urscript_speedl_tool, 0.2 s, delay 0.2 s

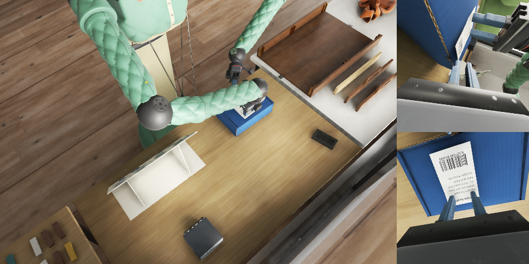R 178 1242 825, -8 99 11, 80 0 60, 36. L 108 1226 926, -14 29 -95, 3 -96 -29, 13. Base. Camera 1333, -5 87 50, 100 5 0

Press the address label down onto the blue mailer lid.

speedl(in_tool([0.107, 0.003, 0.007, 0.00, 0.00, 0.00]), a=5) # right
rq_move(172) # right
speedl(in_tool([0.119, 0.031, -0.186, -0.20, -0.05, -0.01]), a=5) # left
rq_move(201) # left
set_base([0.000, 0.000, 0.00])
